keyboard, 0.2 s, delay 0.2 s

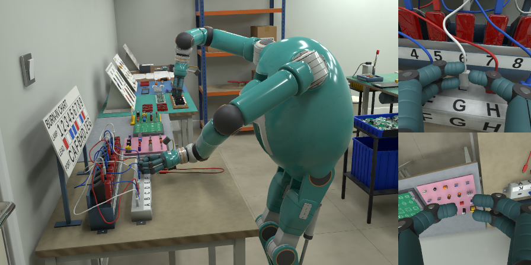R -107 349 1705, -18 98 0, -4 -1 -100, 19, tips 0 -18 129, 12 18 131, -12 17 131. L -237 523 1362, -96 11 -24, -24 2 97, 7, tips 0 13 130, 12 -8 131, -12 -13 131. Base. Camera 587, -1 29 96, 100 4 0

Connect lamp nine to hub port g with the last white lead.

L> f1 e1 x7
